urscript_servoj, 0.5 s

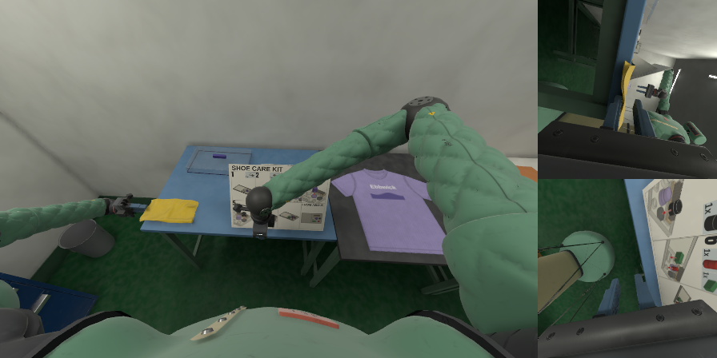R joints 86 23 -118 130 -113 70 27, 443 29 125, 0 0 -100, 100 -8 0, 26. L joints 52 62 -103 53 4 99 -49, 621 613 9, -3 -100 -3, 0 -3 100, 21. Torso joints 818. Base. Head 0 48. Camera 142 7 774, 66 0 -75, 0 -100 0
servoj([1.5060, 0.3939, -2.0562, 2.2724, -1.9694, 1.2280, 0.4741]) # right
rq_move(195) # right
servoj([0.9136, 1.0779, -1.7988, 0.9288, 0.0635, 1.7220, -0.8548]) # left
rq_move(206) # left
set_torso([0.818])
set_base([0.000, 0.000, 0.0000])
set_head([-0.0015, 0.8392])

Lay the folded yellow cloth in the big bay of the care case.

servoj([0.9150, 1.0829, -1.7973, 0.9433, 0.0619, 1.7128, -0.8528]) # left
set_base([0.000, 0.000, -0.0001])
